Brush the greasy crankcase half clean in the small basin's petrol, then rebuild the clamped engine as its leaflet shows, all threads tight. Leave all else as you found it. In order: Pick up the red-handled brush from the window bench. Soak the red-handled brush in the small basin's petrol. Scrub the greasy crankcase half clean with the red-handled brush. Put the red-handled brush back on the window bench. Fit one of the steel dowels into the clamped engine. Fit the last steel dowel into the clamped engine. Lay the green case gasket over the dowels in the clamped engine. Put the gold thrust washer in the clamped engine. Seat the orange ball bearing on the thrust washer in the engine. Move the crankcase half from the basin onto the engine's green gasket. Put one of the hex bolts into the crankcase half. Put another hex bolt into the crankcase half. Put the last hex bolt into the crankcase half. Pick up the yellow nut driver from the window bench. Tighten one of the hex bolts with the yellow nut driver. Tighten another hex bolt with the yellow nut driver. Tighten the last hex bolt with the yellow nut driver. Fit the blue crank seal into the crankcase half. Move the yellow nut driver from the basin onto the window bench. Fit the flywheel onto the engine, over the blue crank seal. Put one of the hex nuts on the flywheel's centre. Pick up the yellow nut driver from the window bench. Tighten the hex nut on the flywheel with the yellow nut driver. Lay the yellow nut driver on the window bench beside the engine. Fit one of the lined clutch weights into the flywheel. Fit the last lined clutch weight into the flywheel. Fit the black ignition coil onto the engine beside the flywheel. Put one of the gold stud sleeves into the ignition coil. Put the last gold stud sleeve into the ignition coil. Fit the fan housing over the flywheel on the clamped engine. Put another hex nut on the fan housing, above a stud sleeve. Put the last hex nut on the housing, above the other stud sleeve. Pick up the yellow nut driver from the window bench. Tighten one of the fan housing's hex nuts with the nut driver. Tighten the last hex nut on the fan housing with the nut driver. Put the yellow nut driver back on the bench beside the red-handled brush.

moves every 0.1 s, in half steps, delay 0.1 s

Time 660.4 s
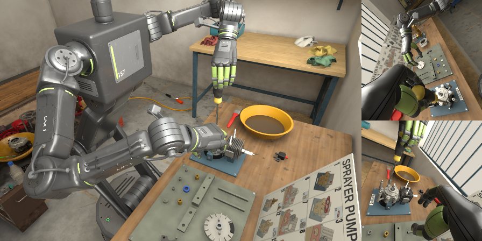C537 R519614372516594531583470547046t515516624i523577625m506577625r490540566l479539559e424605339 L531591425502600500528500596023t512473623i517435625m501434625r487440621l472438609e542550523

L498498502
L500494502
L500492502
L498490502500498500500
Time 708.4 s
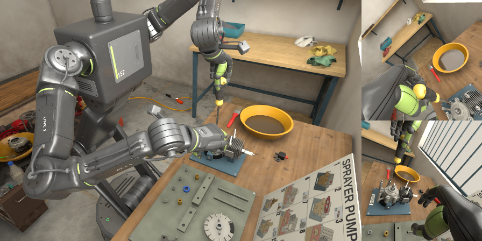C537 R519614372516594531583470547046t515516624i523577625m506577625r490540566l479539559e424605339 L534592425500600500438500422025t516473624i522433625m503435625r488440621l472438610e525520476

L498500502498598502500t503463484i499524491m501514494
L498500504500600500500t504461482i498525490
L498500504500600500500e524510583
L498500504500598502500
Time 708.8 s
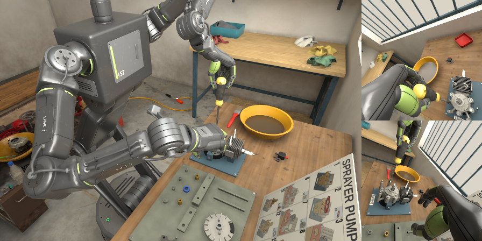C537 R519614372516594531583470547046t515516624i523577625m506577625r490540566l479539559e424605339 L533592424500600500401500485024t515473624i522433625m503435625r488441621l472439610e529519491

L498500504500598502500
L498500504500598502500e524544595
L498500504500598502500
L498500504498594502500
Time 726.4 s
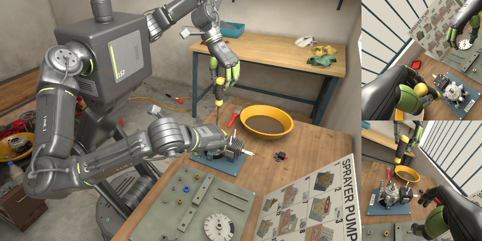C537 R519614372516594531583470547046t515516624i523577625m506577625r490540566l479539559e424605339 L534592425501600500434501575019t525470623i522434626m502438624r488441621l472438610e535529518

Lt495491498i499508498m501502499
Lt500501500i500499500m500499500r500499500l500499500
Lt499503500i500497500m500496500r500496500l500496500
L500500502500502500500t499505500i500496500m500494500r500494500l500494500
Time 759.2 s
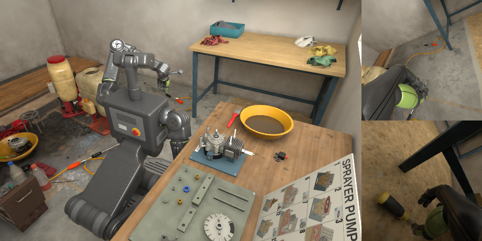C537 R556849456527595488556495583046t515516624i523577625m506577625r490540566l479539559e503735436 L475688589500600500509500400000t515459624i521449626m504451625r488449622l472447609e408616585

R500538502e498540498 L500540502e500540500
R500538500e498540496 L500540502e500542500
R500530500e498532496 L500532502e500534500
R500516500e498518498 L500518502e500518500
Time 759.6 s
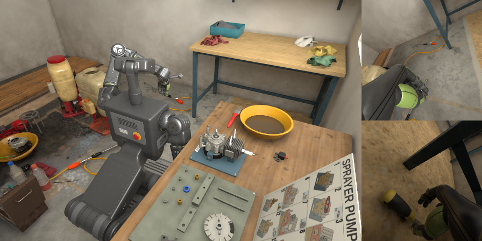C537 R556856456527595488556495583046t515516624i523577625m506577625r490540566l479539559e503742436 L475696589500600500509500400000t515458624i521448626m504451625r488449622l472447609e408624585

L500504502i500503499
hold
hold
hold
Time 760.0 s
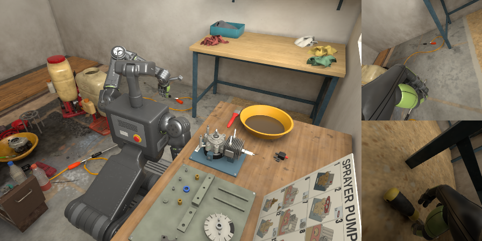C537 R556859456528595488556495583046t515516624i523577625m506577625r490540566l479539559e503744436 L475698589500600500509500400000t515458624i522449626m504451625r488449622l472447609e408626585

hold
R500504500e500504500 L500506502
R500512500e500514500 L500514502e500514500
R500516500e500518500 L500518502e500518500
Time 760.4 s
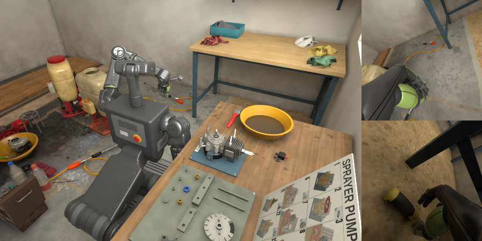C537 R556859456527595488556495583046t515516624i523577625m506577625r490540566l479539559e503745436 L475699589500600500509500400000t515458624i522449626m504451625r488449622l472447609e408626585

R500510500e500512500 L500512502e500512500
hold
hold
Li499503499
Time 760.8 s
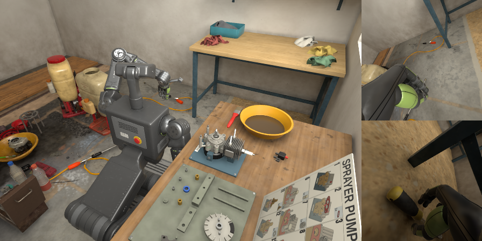C537 R556862456528595488556495583046t515516624i523577625m506577625r490540566l479539559e503747436 L475701589500600500509500400000t515458624i522449626m504451625r488449622l472447609e408629585

hold
hold
R502502500
R502508500
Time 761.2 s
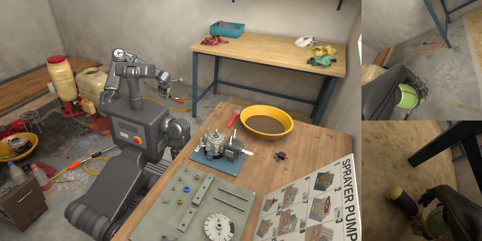C537 R556862456527595488556495583046t515516624i523577625m506577625r490540566l479539559e503747436 L475701589500600500509500400000t515458624i521449626m504451625r488449622l472447609e408629585

R502510502
R502510502
hold
R500500500
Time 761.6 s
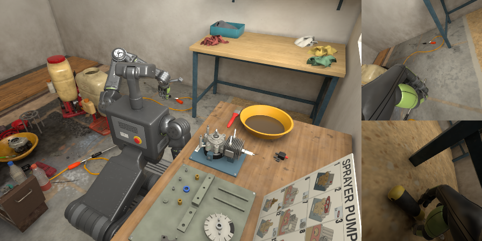C537 R556864456527595488556494583046t515516624i523577625m506577625r490540566l479539559e506749440 L475701589500600500509500400000t515458624i521449626m504451625r488449622l472447609e408629585

hold
hold
hold
R500502500
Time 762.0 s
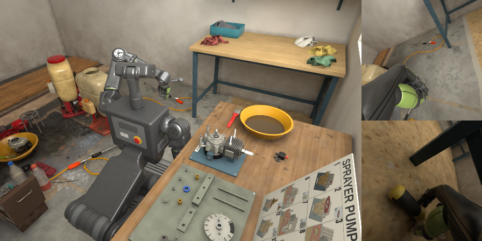C537 R556864456528595488556494583046t515516624i523577625m506577625r490540566l479539559e506749441 L475701589500600500509500400000t515458624i521449626m504451625r488449622l472447609e408629585

R500504500
hold
Ri500501500
hold
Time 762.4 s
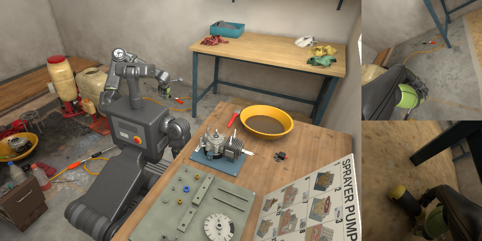C537 R556864456528595488556494583046t515516624i523576625m506577625r490540566l479539559e506749442 L475701589500600500509500400000t515458624i521449626m504451625r488449622l472447609e408629585

Ri501502500
Rt500505500i501496500m500495500
hold
Rm500495500
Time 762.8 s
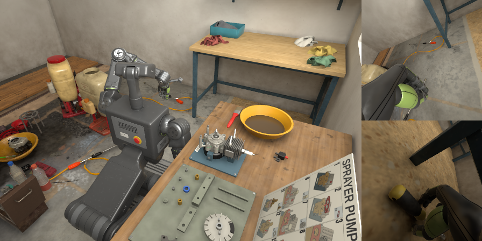C537 R556864456527595488556495583045t515516624i524576625m506576625r490540566l479539559e506749442 L475701589500600500509500400000t515458624i521449626m504451625r488449622l472447609e408629585

Rt501505500i500496500m500495500
Ri500496500m500495500
Rt501505500i500495500m500495500
Rt500505500m500495500
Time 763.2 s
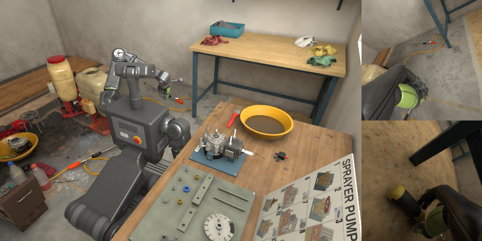C537 R557864457528595488556494583036t515521625i524574625m506569625r490540566l479539559e507749442 L475701589500600500509500400000t515458624i521449626m504451625r488449622l472447609e408629585

Rt500505500i500495500m500495500
Rt500505500i500494500m500495500
Rt501500500i500499500m500495500
Rt500499500m500495500
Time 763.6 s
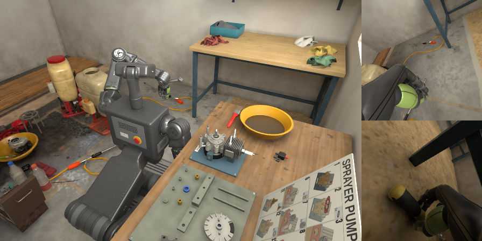C537 R557864457528595489556493583027t515526625i524573626m506563625r490540566l479539559e507749442 L475701589500600500509500400000t515458624i521449626m504451625r488449622l472447609e408629585

Rt500507498i500495499m500498499
Rt501518495i499489498m500494496r500500498l500501498
Rt503528491i498484496m500489494r500500497l501500497
Rt503527491i498485496m499485493r500500497l501501497
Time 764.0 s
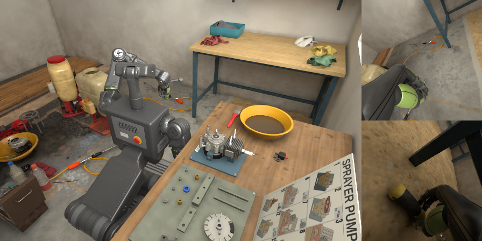C537 R557864457528595489556493583023t515528624i524571625m506562626r490540566l479539559e507749442 L475701589500600500509500400000t515458624i521449626m504451625r488449622l472447609e408629585

Rt502521493i500496499m499482492r500500497l501501498 Lt500498499
Rt502522492i500495499m499481491r500500497l500500498
Rt502523491r500500497l500500498
Rr500500497l500500498
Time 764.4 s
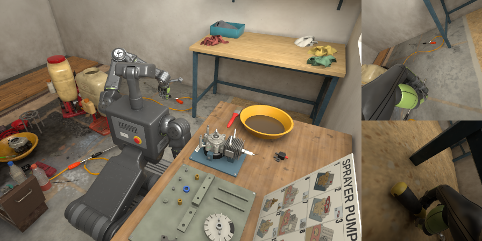C537 R556865456528595488556494583017t516532624i523564624m507563626r490540561l479540555e507749442 L475701589500600500509500400000t514459624i521449626m504451625r488449622l472447609e408629585

Rr500501497l500501498
R498494500 Lt501497499
R498484500
R500474500t499520493i500496499m498482492r499501498l500501498
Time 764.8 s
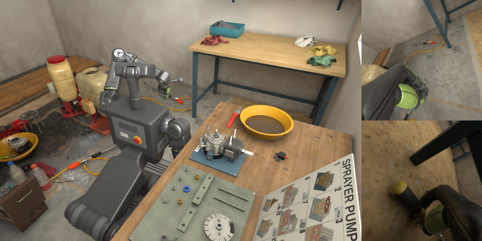C537 R556864456527595488556495583017t517532624i523564624m507563626r490541558l479541553e506749441 L475701589500600500509500400000t514459624i521449626m504451625r488449622l472447609e408629585

R498470500t498515495i500499500m498485493
R498480502t498517495i500498500m498484493r500501499
R500492502t498520493i500496499m499483492r500502499
Rt498523491i499494498m500482491
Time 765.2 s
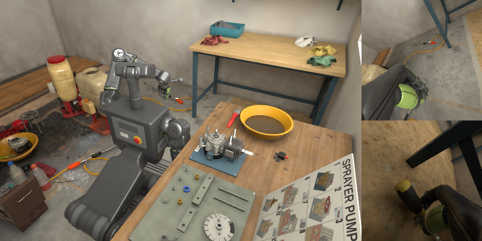C537 R556860456527595488556495583018t517531624i523565625m506563626r490542556l478542551e501746433 L475701589500600500509500400000t514459624i521449626m504451625r488449622l472447609e408629585

Rt498524490
R500496500 L498498502
R500486500m498481491e498490498 L498488502e500490500
R500472500e500474500 L500474502e500474500
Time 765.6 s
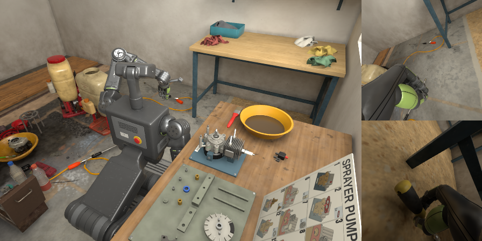C537 R556859456527595488556495583017t517531624i523564624m507562625r490543556l478542551e501746433 L475701589500600500509500400000t514459624i521449626m504451625r488449622l472447609e408629585

R500462500e500462502 L500464502e502462500
R500462500e500462502 L500464502e502462500
R500470500t497523491i500495499e500472502 L500474502e502472500
Re500488502 L500488502
